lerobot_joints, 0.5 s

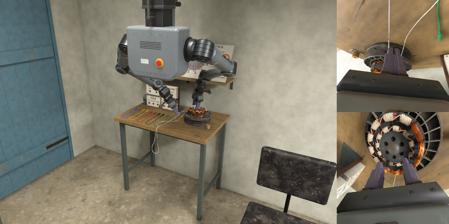R joints 65 14 -96 69 -49 -18 -5, 542 5 140, 21 26 -94, -58 -75 -33, 44. L joints 44 44 -91 98 -22 -32 72, 434 116 93, 37 -34 -87, 67 74 0, 3. Torso joints 596. Base. Camera -1243 -782 869, 80 47 -37, 50 -86 0
{"right_j1.pos": 64.9, "right_j2.pos": 13.8, "right_j3.pos": -96.5, "right_j4.pos": 68.9, "right_j5.pos": -48.8, "right_j6.pos": -18.0, "right_j7.pos": -5.3, "right_grip.pos": 47, "left_j1.pos": 44.0, "left_j2.pos": 43.6, "left_j3.pos": -91.3, "left_j4.pos": 98.2, "left_j5.pos": -22.0, "left_j6.pos": -31.6, "left_j7.pos": 71.9, "left_grip.pos": 3, "t1.pos": 595.6, "forward.pos": 0.0, "left.pos": 0.0, "turn_left.pos": 0.0}

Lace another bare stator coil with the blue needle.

{"right_j1.pos": 64.8, "right_j2.pos": 13.8, "right_j3.pos": -96.5, "right_j4.pos": 68.9, "right_j5.pos": -48.7, "right_j6.pos": -18.0, "right_j7.pos": -5.4, "right_grip.pos": 47, "left_j1.pos": 44.6, "left_j2.pos": 40.4, "left_j3.pos": -90.9, "left_j4.pos": 94.7, "left_j5.pos": -23.1, "left_j6.pos": -31.2, "left_j7.pos": 72.4, "left_grip.pos": 0, "t1.pos": 595.9, "forward.pos": 0.0, "left.pos": 0.0, "turn_left.pos": 0.0}
